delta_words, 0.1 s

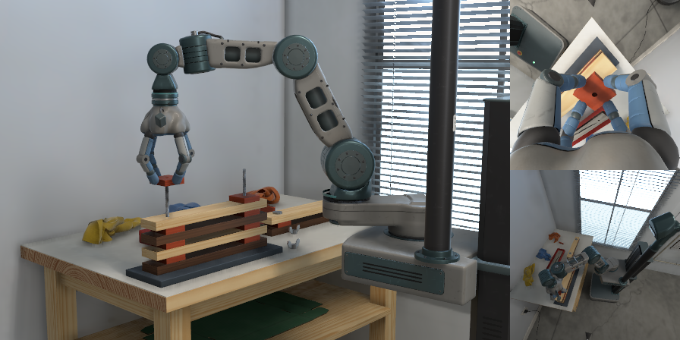R -201 264 1597, 0 100 0, -72 0 69, 51, tips 0 -34 157, 34 0 157, 0 35 156, -36 0 157. Base. Camera 1337, 0 16 99, 100 0 0

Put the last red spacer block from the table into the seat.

R down 5 close 14t500511496i483498494m499484494r518498494 B500500500
